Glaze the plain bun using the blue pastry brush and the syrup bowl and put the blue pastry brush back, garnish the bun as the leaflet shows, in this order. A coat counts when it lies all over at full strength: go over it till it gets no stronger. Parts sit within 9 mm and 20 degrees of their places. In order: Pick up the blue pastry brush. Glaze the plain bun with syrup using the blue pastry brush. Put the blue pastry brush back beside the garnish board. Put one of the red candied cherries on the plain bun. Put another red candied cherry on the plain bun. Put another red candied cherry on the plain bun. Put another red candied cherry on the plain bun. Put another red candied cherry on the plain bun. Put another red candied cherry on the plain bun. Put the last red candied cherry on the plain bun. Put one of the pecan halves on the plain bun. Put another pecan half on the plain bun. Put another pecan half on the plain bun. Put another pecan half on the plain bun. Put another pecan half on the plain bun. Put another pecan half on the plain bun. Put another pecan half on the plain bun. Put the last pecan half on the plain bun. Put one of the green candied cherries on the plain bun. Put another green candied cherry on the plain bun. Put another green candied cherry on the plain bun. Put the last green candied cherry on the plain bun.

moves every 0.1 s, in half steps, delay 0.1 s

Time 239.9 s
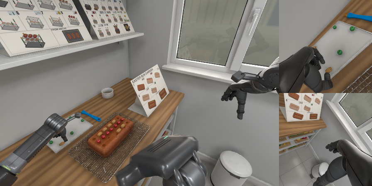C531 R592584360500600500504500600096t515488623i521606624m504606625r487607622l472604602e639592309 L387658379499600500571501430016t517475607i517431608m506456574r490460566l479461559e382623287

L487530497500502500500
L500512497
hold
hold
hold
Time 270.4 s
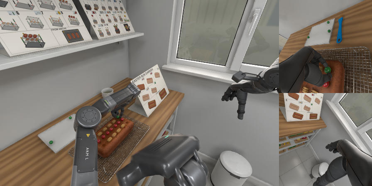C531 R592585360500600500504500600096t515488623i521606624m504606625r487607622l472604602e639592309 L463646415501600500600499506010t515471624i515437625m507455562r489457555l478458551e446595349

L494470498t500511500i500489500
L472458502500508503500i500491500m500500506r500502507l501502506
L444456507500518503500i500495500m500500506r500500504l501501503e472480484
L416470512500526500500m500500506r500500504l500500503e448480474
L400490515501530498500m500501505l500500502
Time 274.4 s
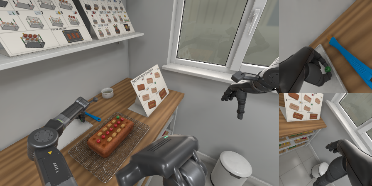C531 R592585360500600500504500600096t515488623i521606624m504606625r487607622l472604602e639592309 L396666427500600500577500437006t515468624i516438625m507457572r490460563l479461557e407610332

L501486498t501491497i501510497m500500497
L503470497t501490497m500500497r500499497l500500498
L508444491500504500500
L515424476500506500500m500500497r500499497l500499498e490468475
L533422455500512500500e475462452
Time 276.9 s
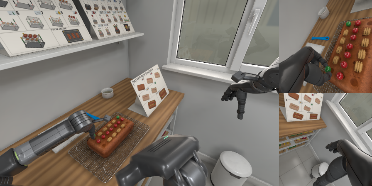C531 R592584360500600500504500600096t515488623i521606624m504606625r487607622l472604602e639592309 L437643372500600500531500405006t515468624i516439625m507455563r490458556l478459551e386611297

L501512498
L501504498
hold
hold
Lt500495499i501505499
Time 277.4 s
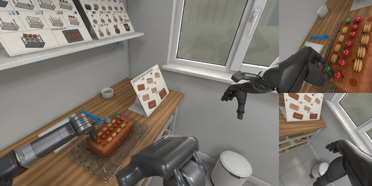C531 R592585360500600500504500600096t515488623i521606624m504606625r487607622l472604602e639592309 L436646373500600500531500405006t515468624i516439625m507455563r490458556l478459551e386612297

Lt501500500i500501500
L500496497t500501500i500499500
Lt500502500i500499500
L501494498t500502500i500498500
L501490498t500502500i500497500
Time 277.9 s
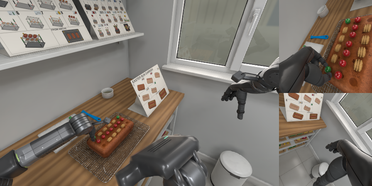C531 R592585360500600500504500600096t515488623i521606624m504606625r487607622l472604602e639592309 L436646372500600500531500405009t515470624i515437625m507455563r490458556l478459551e386612296

L501476498t500508500i500491500m500500502r500500503l500500502
L496464502t500511500i500489500m499501507r500501504l500501503
L475458523502498501500i500491500m499502508r500503505l500502506
L451460545504496501500m499501507r500501505
L431474562504494501500i500498500m500500504r500501504l500500503e503492505
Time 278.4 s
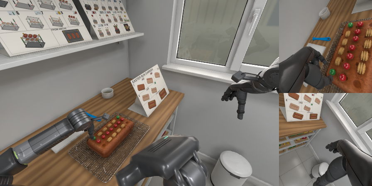C531 R592584360500600500504500600096t515488623i521606624m504606625r487607622l472604602e639592309 L434640375500600500532501405024t515480624i515426625m506457569r490459560l478460554e386610297

L418490572504492501500m500499503r500499503l501500502e503496508
L415496575506492502500r500500502e505494512
L417500576506492502500m500500501r500500502l500500502
L417498576506494502500l500500501
L418500575506494502500l500500501
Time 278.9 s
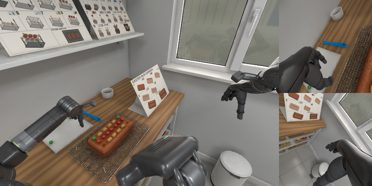C531 R592584360500600500504500600096t515488623i521606624m504606625r487607622l472604602e639592309 L414637394499600504538504408027t515482624i515424625m506456574r490460565l479461559e388608301

L417502576507492504500
L418510575506492505500
L419520573506492505500e524494546
L422530573506492502500e528496550
L425540570506494502500
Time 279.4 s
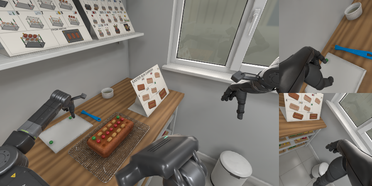C531 R592584360500600500504500600096t515488623i521606624m504606625r487607622l472604602e639592309 L392639414497600507543508410027t515482624i515424625m506457574r490460566l478461559e393606311

L426550568507494504500
L433560563507494504500
L442562556505494504500
L463556534503496503500
L484542515
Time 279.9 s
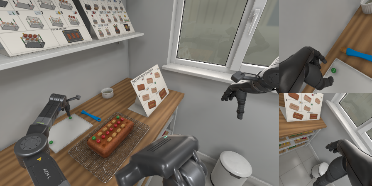C531 R592585360500600500504500600096t515488623i521606624m504606625r487607622l472604602e639592309 L373653432495599510548512413027t515482624i515424625m506457574r490460566l478461559e403612328

L495520503
hold
hold
hold
L504518498t500498500i500502500
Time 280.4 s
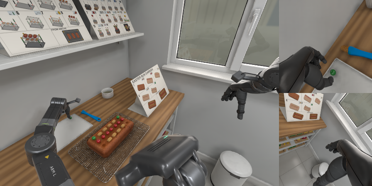C531 R592584360500600500504500600096t515488623i521606624m504606625r487607622l472604602e639592309 L370659434494599511549513414027t515482624i515424625m506457574r490460566l478461559e405616331

L505534497t500492500i500508500
L504534495t500489500i500512500
L503520497502500501500t500490500i500512500
L503510497t500492501i500505500
Lt500498501i500504500
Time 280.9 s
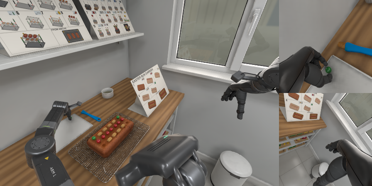C531 R592585360500600500504500600096t515488623i521606624m504606625r487607622l472604602e639592309 L371666434494599512549513414012t515473624i516435626m506457574r490460566l478461559e404618330

Lt500497500
Lt500497499i500505499
L500504500t501493498i501509498m500500498r500500498l501500498
Lt502488496i502512496m500500497r500500497
Lm500500497l501500497
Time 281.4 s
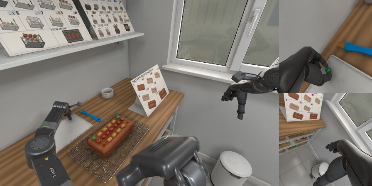C531 R592585360500600500504500600096t515488623i521606624m504606625r487607622l472604602e639592309 L371666434494599512549513414008t515471624i516439625m506457574r490460566l479461559e403618330

L500502500m500500497r500500497
L500490500t501488497m500500497r500500497l500500498
L501476498m500500497l500500498
L510450498t501488497m500500497r500500497l500500498e503472497
L522428493
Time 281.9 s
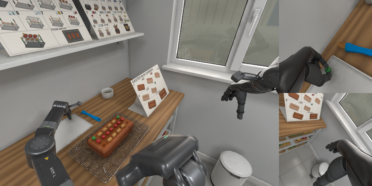C531 R592585360500600500504500600096t515488623i521606624m504606625r487607622l472604602e639592309 L371664434494599512549513414006t515469624i516441625m506456569r491460561l479461555e404618330

L551422483m500500497r500500497l500499498
L578434477500502500500
L591440473t502489497i501510497m500500497r499499498l500499498
L596444474500502500500e493466478
L597452472497502500500e500466484
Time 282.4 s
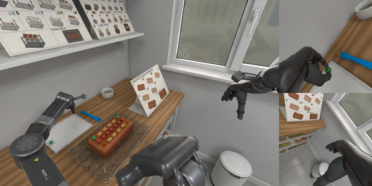C531 R592584360500600500504500600096t515488623i521606624m504606625r487607622l472604602e639592309 L386647430493599512548514413006t515469624i516440625m506456565r490460558l479460552e400608324

L603458472497504500500m500499499r500499499l500499499e503470490
L606466472e505476494
L607474470500504500500e507480498
L607484470r500498499e512478502
L607490470498504499500e515480507
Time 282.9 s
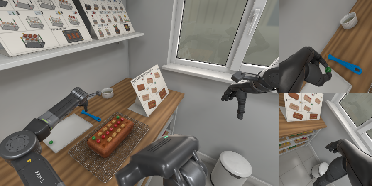C531 R592585360500600500504500600096t515488623i521606624m504606625r487607622l472604602e639592309 L412638423493599512545514412006t515469624i516440625m506455563r490459556l478458551e400601320

L607494470e518482513
L608498469498504499500e524478518
L607498470e528476519
L608498469500504500500e535476524
L607498470e539478528
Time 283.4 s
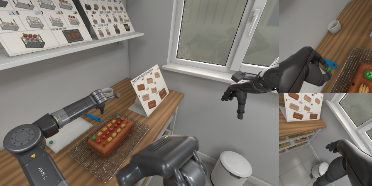C531 R592584360500600500504500600096t515488623i521606624m504606625r487607622l472604602e639592309 L440637415494599512543514411006t515469624i516440625m506455563r490457556l478458551e406595323

L607496470498504499500e545476531
L607498470e549476532
L604500471500502500500e555474531
L591510473500502500500
L572520477500502500500
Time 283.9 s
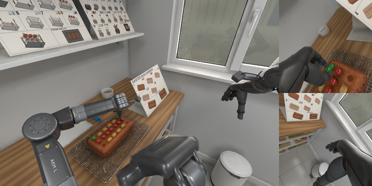C531 R592584360500600500504500600096t515488623i521606624m504606625r487607622l472604602e639592309 L469637408494599512541514410006t515469624i516440625m506455563r490457556l478458551e418588331

L540526487
L515524495
L500514497
hold
hold
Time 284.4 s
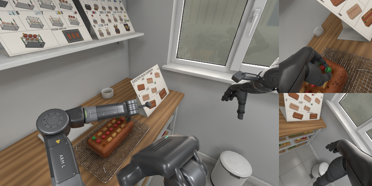C531 R592585360500600500504500600096t515488623i521606624m504606625r487607622l472604602e639592309 L479643405494599512540514409006t515469624i516440625m506455563r490457556l478458551e424588335

hold
hold
hold
hold
hold
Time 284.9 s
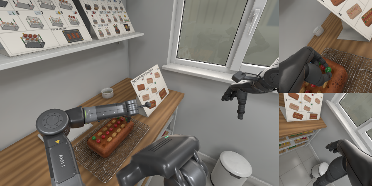C531 R592585360500600500504500600096t515488623i521606624m504606625r487607622l472604602e639592309 L479643405494599512540514409006t515469624i516440625m506455563r490457556l478458551e423589335

L496498499
hold
L498498499
hold
hold
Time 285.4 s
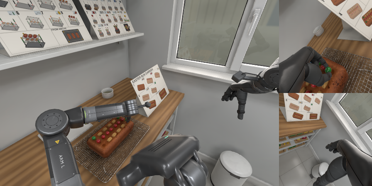C531 R592585360500600500504500600096t515488623i521606624m504606625r487607622l472604602e639592309 L478643405494599512540514409006t515469624i516440625m506455563r490457556l478458551e423589335

L497508500498502499500
L494518500
L494518500500500497500
L498510499
hold
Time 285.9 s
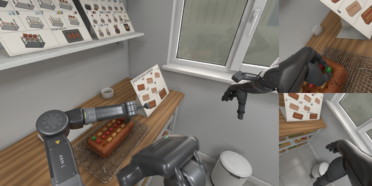C531 R592585360500600500504500600096t515488623i521606624m504606625r487607622l472604602e639592309 L478646405495599512539513409006t515469624i516440625m506455563r490457556l478458551e422590336

hold
hold
Lt500494499i501505499
L498496499t500499500i500501500
Lt500501500i500499500
